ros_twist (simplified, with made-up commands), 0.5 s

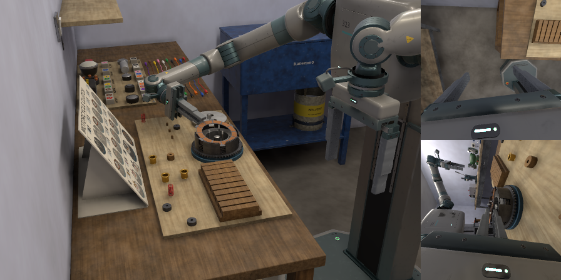R 491 -308 904, -33 92 -21, 7 -20 -98, 10. L 455 391 1080, 0 0 -100, 0 -100 0, 128. Base. Camera 1021 976 1552, -36 -81 -46, -91 41 -2

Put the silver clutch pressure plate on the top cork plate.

right_twist: {linear: {x: -0.025, y: -0.060, z: 0.072}, angular: {x: -0.46, y: -0.04, z: -0.15}}
right_gripper: {position: 0.033}
left_twist: {linear: {x: 0.000, y: 0.000, z: 0.000}, angular: {x: 0.00, y: 0.00, z: 0.00}}
left_gripper: {position: 0.128}
cmd_vel: {linear: {x: 0.000, y: 0.000}, angular: {z: 0.000}}
